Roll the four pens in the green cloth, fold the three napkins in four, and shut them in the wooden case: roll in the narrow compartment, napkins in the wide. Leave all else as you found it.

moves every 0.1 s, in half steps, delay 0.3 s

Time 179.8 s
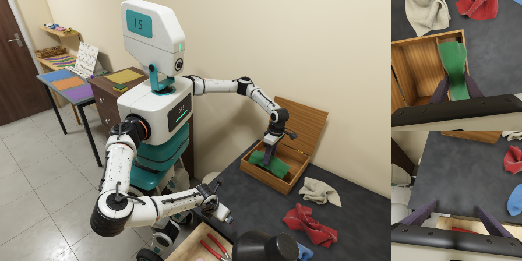C535 R524708386529591530573499432128e448616329 L590693455500600500432500427044e564621525

hold
L500500502
L502504504
L503506506
L503508506
L503508506
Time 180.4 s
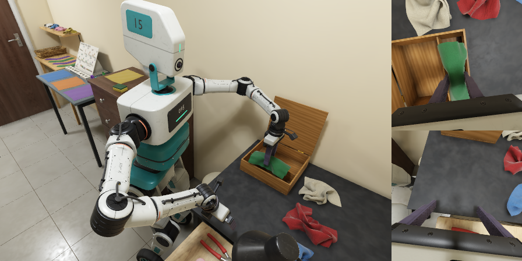C535 R524708386529591530573499432128e448616329 L591694455500600500432500427044e564622525

L503508508
L501508506
L500510504
L500512502
L502510502
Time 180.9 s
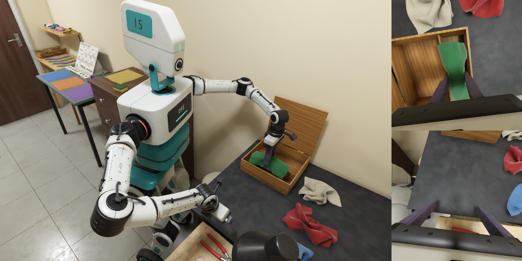C535 R524708386529591530573499432128e448616329 L592696457500600500432500427044e563623526

L502510500
L500510500
L500510500
L500510500
L498512498
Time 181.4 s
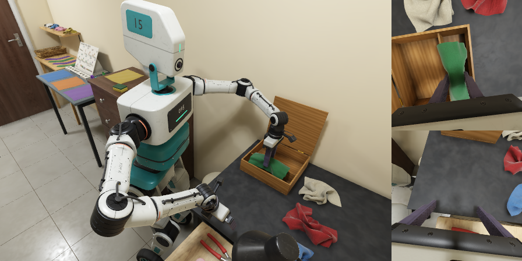C535 R524708386529591530573499432128e448616329 L592699457500600500432500427044e563624527

L498512498
L498510498
L498508498
L496508496
L494508495
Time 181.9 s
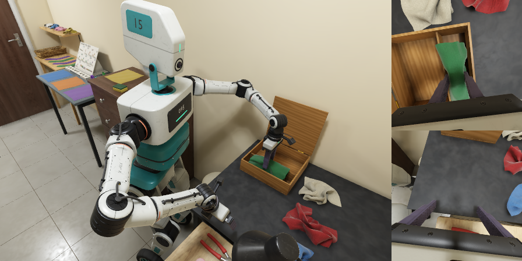C535 R524708386529591530573499432128e448616329 L592702457500600500432500427044e563626526

L496508496
L496510498
L498510498
L498510500
L500510500
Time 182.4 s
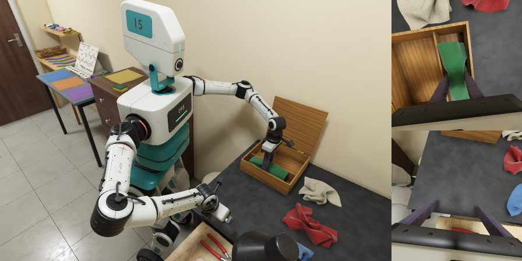C535 R524708386529591530573499432128e448616329 L591705456500600500432500427044e563627526

L500512500
L500510500
L500510500
L500510500
L500510500
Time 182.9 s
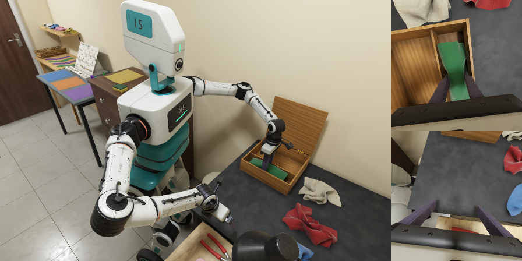C535 R524708386529591530573499432128e448616329 L590708456500600500432500427044e563629525

L500508500
L500506500
hold
hold
hold
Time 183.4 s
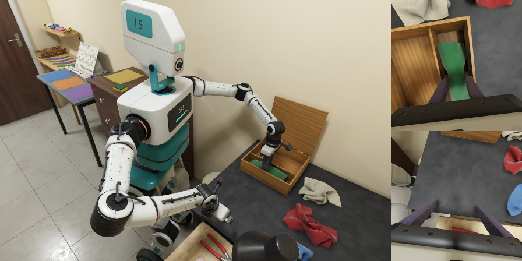C535 R524708386529591530573499432128e448616329 L590710456500600500432500427044e563630525

L500498500500500500510
hold
L500500500500500500505
L500500500
hold
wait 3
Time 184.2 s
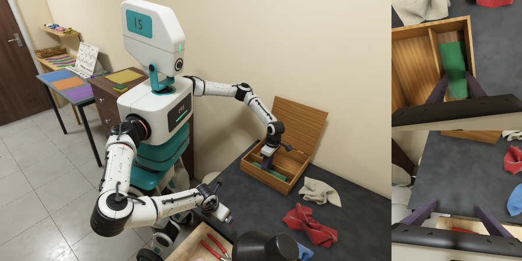C535 R524708386529591530573499432128e448616329 L590711456500600500432500427052e563630525

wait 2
L500496500
L500490500
L500482500e502486500
L500478500e502484502
L500472500e502484504
L500466500500500500508
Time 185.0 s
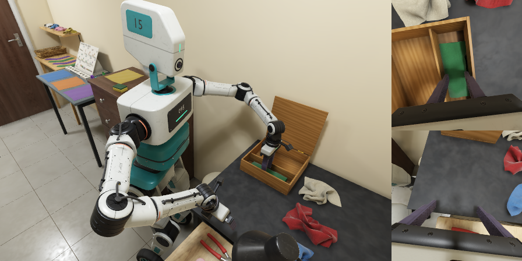C535 R524708386529591530573499432128e448616329 L590709456500600500432500427049e563630525

L500460498
L498456496500500500516
L495454491
L495452487500500502511
L495454487
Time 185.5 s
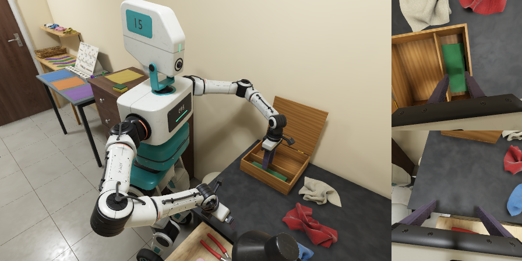C535 R524708386529591530573499432128e448616329 L590700456500600500432500427050e563625526

L495462489
L497478494
L498494498
hold
hold
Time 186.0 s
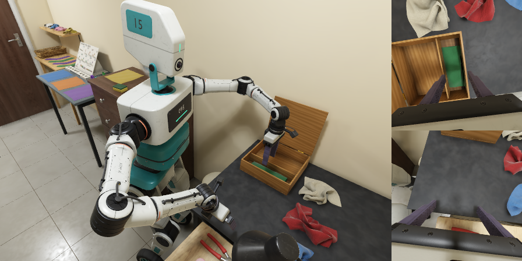C535 R524708386529591530573499432128e448616329 L589688453500600499432499427070e564621524

R519492490496500504490
R543484479491500509475
R558478470489500511500
R562478467487500513460
R567476461484500514470e576472526
R567480457482500516474
